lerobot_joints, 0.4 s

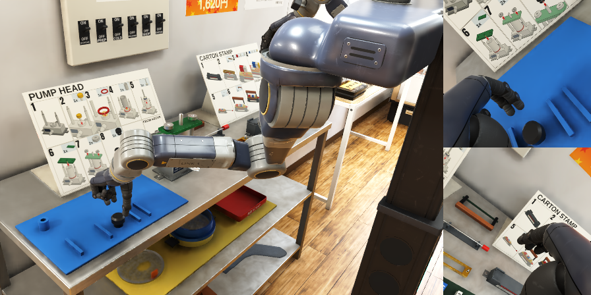R joints 75 78 -51 108 73 -96 22, 446 -353 351, 0 0 -100, 100 0 0, 96, tips 15 -12 123, 21 106 124, 4 106 125, -13 107 122, -28 104 102. L joints -45 41 94 103 -9 -80 -63, 472 283 63, 0 0 -100, -100 9 0, 50, tips 15 -15 125, 24 -79 126, 6 -80 126, -10 -40 66, -21 -39 59. Torso joints 626. Base. Camera -182 752 643, 53 -71 -46, -78 -63 7
{"right_j1.pos": 75.3, "right_j2.pos": 78.0, "right_j3.pos": -51.4, "right_j4.pos": 108.4, "right_j5.pos": 72.8, "right_j6.pos": -96.3, "right_j7.pos": 21.9, "right_grip.pos": 100, "right_thumb_x.pos": 14.9, "right_thumb_y.pos": -12.0, "right_thumb_z.pos": 123.1, "right_index_x.pos": 21.1, "right_index_y.pos": 105.6, "right_index_z.pos": 124.2, "right_middle_x.pos": 3.9, "right_middle_y.pos": 106.3, "right_middle_z.pos": 125.3, "right_ring_x.pos": -12.5, "right_ring_y.pos": 106.7, "right_ring_z.pos": 121.6, "right_little_x.pos": -28.1, "right_little_y.pos": 104.4, "right_little_z.pos": 102.2, "left_j1.pos": -44.5, "left_j2.pos": 41.4, "left_j3.pos": 93.6, "left_j4.pos": 103.1, "left_j5.pos": -8.9, "left_j6.pos": -80.0, "left_j7.pos": -62.7, "left_grip.pos": 52, "left_thumb_x.pos": 15.2, "left_thumb_y.pos": -15.0, "left_thumb_z.pos": 124.8, "left_index_x.pos": 24.1, "left_index_y.pos": -79.3, "left_index_z.pos": 125.7, "left_middle_x.pos": 6.1, "left_middle_y.pos": -79.7, "left_middle_z.pos": 125.5, "left_ring_x.pos": -10.2, "left_ring_y.pos": -40.0, "left_ring_z.pos": 66.3, "left_little_x.pos": -21.2, "left_little_y.pos": -38.8, "left_little_z.pos": 59.3, "t1.pos": 626.5, "forward.pos": 0.0, "left.pos": 0.0, "turn_left.pos": 0.0}

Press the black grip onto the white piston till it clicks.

{"right_j1.pos": 75.3, "right_j2.pos": 77.9, "right_j3.pos": -51.5, "right_j4.pos": 108.5, "right_j5.pos": 72.7, "right_j6.pos": -96.3, "right_j7.pos": 21.8, "right_grip.pos": 100, "right_thumb_x.pos": 14.9, "right_thumb_y.pos": -12.0, "right_thumb_z.pos": 123.1, "right_index_x.pos": 21.1, "right_index_y.pos": 105.6, "right_index_z.pos": 124.3, "right_middle_x.pos": 3.9, "right_middle_y.pos": 106.3, "right_middle_z.pos": 125.3, "right_ring_x.pos": -12.6, "right_ring_y.pos": 106.7, "right_ring_z.pos": 121.6, "right_little_x.pos": -28.1, "right_little_y.pos": 104.3, "right_little_z.pos": 102.2, "left_j1.pos": -46.5, "left_j2.pos": 39.2, "left_j3.pos": 97.4, "left_j4.pos": 99.1, "left_j5.pos": -6.0, "left_j6.pos": -74.4, "left_j7.pos": -64.2, "left_grip.pos": 36, "left_thumb_x.pos": 15.2, "left_thumb_y.pos": -22.0, "left_thumb_z.pos": 124.8, "left_index_x.pos": 24.1, "left_index_y.pos": -70.2, "left_index_z.pos": 125.7, "left_middle_x.pos": 6.1, "left_middle_y.pos": -71.7, "left_middle_z.pos": 125.5, "left_ring_x.pos": -10.2, "left_ring_y.pos": -39.9, "left_ring_z.pos": 66.2, "left_little_x.pos": -20.8, "left_little_y.pos": -38.9, "left_little_z.pos": 58.9, "t1.pos": 627.1, "forward.pos": -0.1, "left.pos": -0.1, "turn_left.pos": 0.0}
